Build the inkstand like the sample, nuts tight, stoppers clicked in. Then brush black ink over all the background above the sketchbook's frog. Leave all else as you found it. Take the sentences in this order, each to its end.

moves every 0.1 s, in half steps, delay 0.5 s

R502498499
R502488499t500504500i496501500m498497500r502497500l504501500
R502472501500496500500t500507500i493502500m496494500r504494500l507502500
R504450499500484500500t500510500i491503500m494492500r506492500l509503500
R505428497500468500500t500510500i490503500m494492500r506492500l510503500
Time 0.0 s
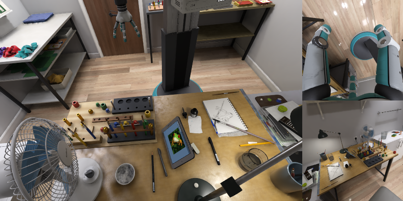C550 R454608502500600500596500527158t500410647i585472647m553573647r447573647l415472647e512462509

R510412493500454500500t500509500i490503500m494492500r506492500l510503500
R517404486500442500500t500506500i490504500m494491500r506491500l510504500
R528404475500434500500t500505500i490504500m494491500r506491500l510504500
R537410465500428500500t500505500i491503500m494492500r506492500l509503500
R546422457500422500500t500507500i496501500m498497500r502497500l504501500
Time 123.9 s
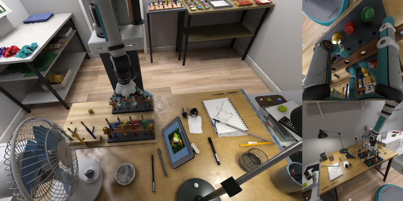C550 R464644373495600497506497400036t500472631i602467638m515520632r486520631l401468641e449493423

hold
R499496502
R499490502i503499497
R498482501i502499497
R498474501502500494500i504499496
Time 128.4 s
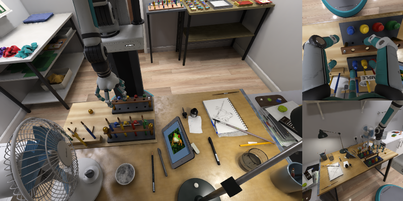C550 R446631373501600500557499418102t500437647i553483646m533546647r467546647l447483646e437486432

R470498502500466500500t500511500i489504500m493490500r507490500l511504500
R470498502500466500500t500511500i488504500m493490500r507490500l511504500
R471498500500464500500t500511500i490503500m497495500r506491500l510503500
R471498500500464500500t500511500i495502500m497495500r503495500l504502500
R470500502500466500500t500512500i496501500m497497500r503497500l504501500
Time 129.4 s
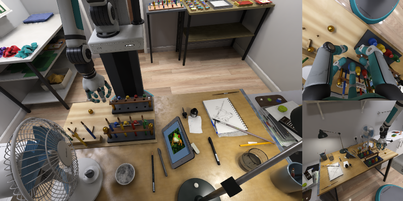C550 R430631372501600500596499473040t500468647i524492647m516521647r485520647l476492647e430486432

R470502502498466499500t500499501i503499501m501502501r499502501l497499501
R470502502498466499500t500501501i503499501
R468504501500464500500t500503500i497501499m498497499r502498499l503501499
R468506501500464500500t500501500i503499501m502502501r498503501l497499501
R468510501499466502500l498499501
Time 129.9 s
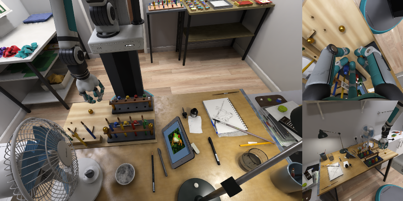C550 R422632372500600501600500508030t500475646i520493646m513518646r487517646l480493646e427486431

R468512501499466502500t500498501
R466514501500464500500
R466518501500464500500
R470526502500464500500
R475530501498466499500
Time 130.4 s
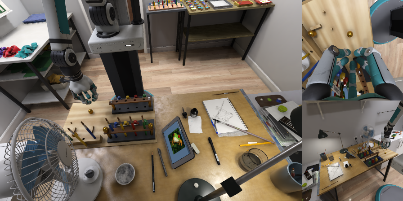C550 R413634372501600500591499540025t500478646i519494645m512516645r488516645l481494645e424487430

R483534501498472499500
R491534502499478502500
R495532503499488502500
R499524504
R499512502
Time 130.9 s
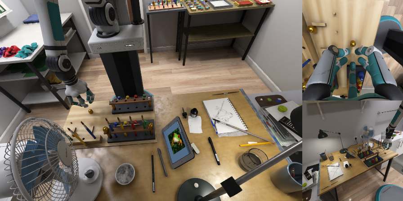C550 R405640372500600501572499569031t500476647i522493646m514519646r486519646l478493646e419491426

hold
hold
hold
hold
hold
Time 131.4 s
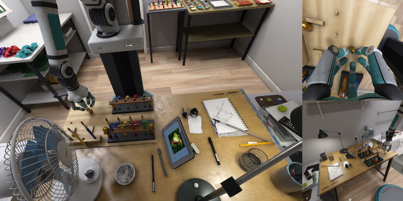C550 R403648372500600500562500578031t500476647i522493646m514519646r486519646l478493646e416496419

R502498501
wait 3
R499512502
R499524502
R499528502
R499526502
R499526502
